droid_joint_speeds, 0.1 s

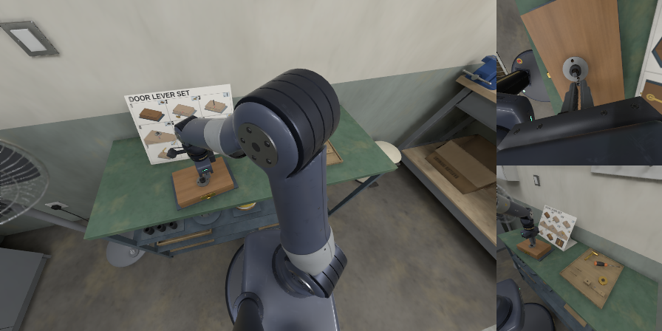R joints -50 31 88 0 60 113, 343 338 894, -1 0 -100, 89 45 0, 8. Torso joints 428. Camera 12 159 1442, 57 3 -82, 6 -100 0

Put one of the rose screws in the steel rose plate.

[-0.02, 0.05, 0.01, 0.02, -0.04, 0.01, 1.00, 0.000]
